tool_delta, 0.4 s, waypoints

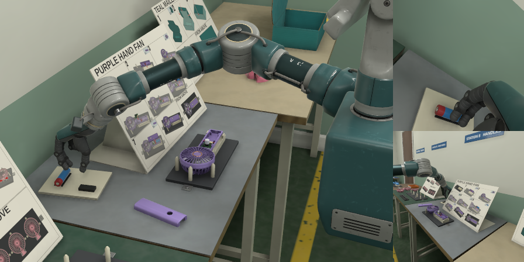R -284 719 1171, 1 100 -1, -91 1 42, 28, tips 15 26 124, 23 68 125, 6 69 125, -10 40 66, -21 39 60. Base. Camera 783, 1 47 88, 100 -1 0

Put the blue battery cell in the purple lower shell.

R506544512499501472501t500501500i500499500m500499500r500500499l501500500 B500500500
